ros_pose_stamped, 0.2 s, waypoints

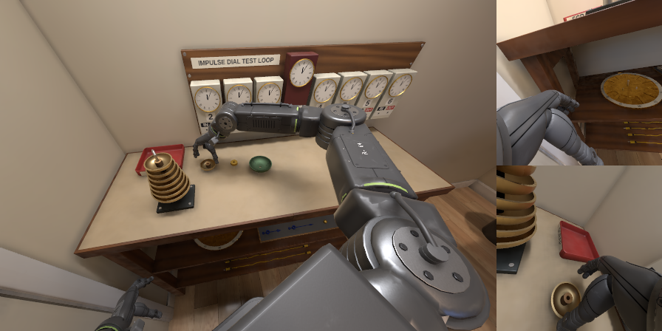R 593 -171 899, -5 9 -99, 86 52 0, 77, tips 12 -5 104, 20 84 105, 5 84 106, -8 33 55, -18 33 50. L 336 139 705, 1 -43 -90, -100 -5 1, 81, tips 13 10 103, 18 -89 104, 3 -89 105, -11 -90 102, -24 -88 86. Base. Head -33 44. Camera 121 -46 1310, 60 -39 -70, -55 -83 0
right_pose: {position: {x: 0.5925, y: -0.1706, z: 0.8986}, orientation: {x: -0.491, y: -0.870, z: -0.025, w: 0.044}}
right_gripper: {position: 0.0769}
right_thumb: {thumb_x: 0.0124, thumb_y: -0.0053, thumb_z: 0.1045}
right_index: {index_x: 0.0201, index_y: 0.0842, index_z: 0.1054}
right_middle: {middle_x: 0.0052, middle_y: 0.0844, middle_z: 0.1057}
right_ring: {ring_x: -0.0082, ring_y: 0.0335, ring_z: 0.0553}
right_little: {little_x: -0.0180, little_y: 0.0327, little_z: 0.0499}
left_pose: {position: {x: 0.3356, y: 0.1392, z: 0.7053}, orientation: {x: 0.710, y: -0.670, z: 0.155, w: 0.156}}
left_gripper: {position: 0.0806}
left_thumb: {thumb_x: 0.0126, thumb_y: 0.0103, thumb_z: 0.1033}
left_index: {index_x: 0.0177, index_y: -0.0890, index_z: 0.1043}
left_middle: {middle_x: 0.0034, middle_y: -0.0895, middle_z: 0.1053}
left_ring: {ring_x: -0.0106, ring_y: -0.0901, ring_z: 0.1021}
left_little: {little_x: -0.0237, little_y: -0.0879, little_z: 0.0857}
base: {forward: 0.0000, left: 0.0000, turn_left: 0.000}
head: {pan: -0.585, tilt: 0.773}

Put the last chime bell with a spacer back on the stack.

right_pose: {position: {x: 0.5926, y: -0.1703, z: 0.8782}, orientation: {x: -0.491, y: -0.870, z: -0.025, w: 0.044}}
right_gripper: {position: 0.0775}
right_thumb: {thumb_x: 0.0131, thumb_y: -0.0051, thumb_z: 0.1045}
right_index: {index_x: 0.0200, index_y: 0.0841, index_z: 0.1054}
right_middle: {middle_x: 0.0051, middle_y: 0.0846, middle_z: 0.1057}
right_ring: {ring_x: -0.0082, ring_y: 0.0334, ring_z: 0.0553}
right_little: {little_x: -0.0172, little_y: 0.0327, little_z: 0.0496}
left_pose: {position: {x: 0.3356, y: 0.1393, z: 0.7053}, orientation: {x: 0.710, y: -0.670, z: 0.154, w: 0.156}}
base: {forward: -0.0001, left: 0.0001, turn_left: 0.000}
